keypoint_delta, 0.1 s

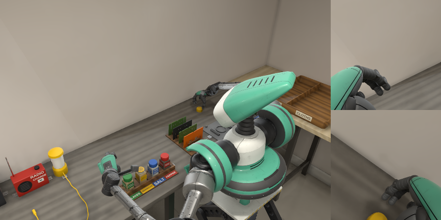R 225 1076 1668, -8 100 4, -61 -8 79, 61, tips 15 9 124, 23 85 126, 6 84 125, -10 40 66, -22 39 60. L -218 911 923, 9 80 59, 45 50 -74, 60, tips 15 -9 124, 24 -84 126, 6 -84 125, -10 -40 66, -22 -39 60. Base. Camera 1130, 0 56 83, 100 0 0

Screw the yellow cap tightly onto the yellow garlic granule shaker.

R493505512522494486514507492t499500501m500500500r500500500l500500500 L500500500498498503502502497t500500500i500500500m500500500r500500499l500500500 B500500500
